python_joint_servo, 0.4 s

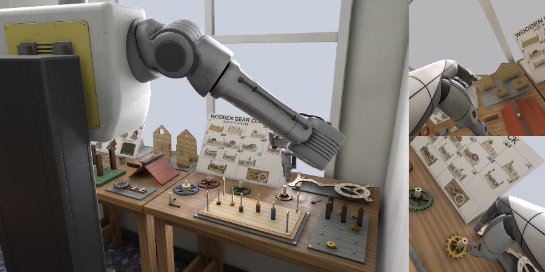R joints 16 54 -32 91 47 -43 13, 622 -441 91, 0 0 -100, 97 26 0, 15, tips 15 28 134, 16 73 135, 6 47 80, -11 43 71. L joints 79 66 -88 123 47 -66 88, 648 202 370, 0 0 -100, -100 0 0, 104, tips 9 10 133, 25 -112 135, 6 -113 135, -11 -113 131. Torso joints 911. Base. Camera -565 -525 607, 90 32 -29, 33 -94 -2
right.servo_j([0.273, 0.937, -0.560, 1.584, 0.820, -0.743, 0.220])
right.gripper.move(0.015)
right.move_thumb(0.015, 0.028, 0.134)
right.move_index(0.016, 0.073, 0.135)
right.move_middle(0.006, 0.047, 0.080)
right.move_ring(-0.011, 0.043, 0.071)
left.servo_j([1.387, 1.158, -1.539, 2.144, 0.812, -1.145, 1.529])
left.gripper.move(0.104)
left.move_thumb(0.009, 0.010, 0.133)
left.move_index(0.025, -0.112, 0.135)
left.move_middle(0.006, -0.113, 0.135)
left.move_ring(-0.011, -0.113, 0.131)
torso.move(0.911)
base.move(0.000, 0.000, 0.000)

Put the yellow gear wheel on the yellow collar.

right.servo_j([0.273, 0.933, -0.560, 1.584, 0.814, -0.744, 0.224])
right.move_thumb(0.015, 0.029, 0.134)
